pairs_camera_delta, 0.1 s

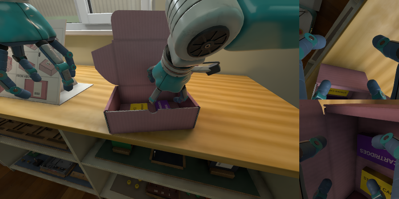R 44 -31 332, -6 29 96, -66 71 -25, 77, tips 0 -45 123, 46 0 123, 0 45 123, -45 0 123. L -209 -39 234, -2 79 61, -93 -23 27, 80, tips 0 47 123, 47 0 123, 0 -47 123, -46 0 123. Base. Head 0 31. Camera 224, 0 -86 -52

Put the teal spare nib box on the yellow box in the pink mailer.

R: position x=+1 y=-31 z=-23 rotation rx=-0.5 ry=+0.3 rz=+0.5 grip=+3 thumb thumb_x=+0 thumb_y=-2 thumb_z=+0 index index_x=+1 index_y=+0 index_z=+0 middle middle_x=+0 middle_y=+2 middle_z=+0 ring ring_x=-3 ring_y=+0 ring_z=+0 | L: position x=+0 y=+0 z=+0 thumb thumb_x=+0 thumb_y=+0 thumb_z=+0 index index_x=+0 index_y=+0 index_z=+0 middle middle_x=+0 middle_y=+0 middle_z=+0 ring ring_x=-1 ring_y=+0 ring_z=+0 | base forward=+0 left=+0 turn_left=+0.0 | head pan=+0.1 tilt=-0.1
